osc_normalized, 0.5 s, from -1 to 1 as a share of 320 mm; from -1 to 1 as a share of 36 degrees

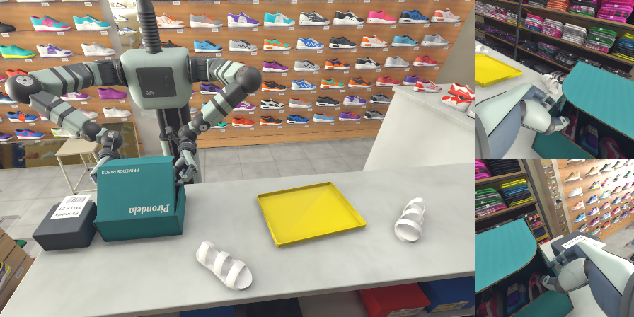R 559 -102 96, 67 62 -40, 67 -74 -3, 10, tips 13 22 104, 14 53 106, 6 37 55, -8 35 48. L 558 93 102, 69 -60 -39, -65 -76 1, 10, tips 13 -23 105, 13 -54 106, 6 -37 54, -8 -36 48. Base. Camera 1114 237 586, -80 8 -59, 11 99 -1

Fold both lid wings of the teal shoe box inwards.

[0.000, -0.001, 0.000, 0.000, 0.000, 0.000, 0.51, 0.000, 0.003, 0.000, -0.006, 0.022, -0.006, 0.000, 0.000, 0.013, 0.000, -0.002, 0.013, 0.000, 0.001, 0.001, 0.013, 0.001, 0.000, 0.58, 0.000, -0.004, 0.000, 0.000, -0.004, 0.001, 0.000, 0.001, 0.019, 0.000, 0.005, 0.018, 0.000, 0.000, 0.000]
